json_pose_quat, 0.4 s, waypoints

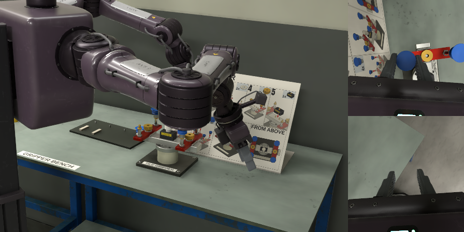R 393 -404 183, 37 -20 -91, -49 -87 0, 43. L 543 -53 164, 8 -40 -91, -98 -20 0, 35. Base. Camera -486 -1145 714, 61 71 -35, 77 -64 3
{"right": {"position": [0.393, -0.404, 0.183], "rotation": [0.053, 0.945, -0.245, 0.211], "gripper": 0.043}, "left": {"position": [0.543, -0.053, 0.164], "rotation": [0.131, 0.758, -0.618, 0.161], "gripper": 0.035}, "base": [0.000, 0.000, 0.000]}

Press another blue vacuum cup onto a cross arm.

{"right": {"rotation": [0.054, 0.945, -0.245, 0.211]}, "left": {"position": [0.544, -0.053, 0.161], "gripper": 0.000}}
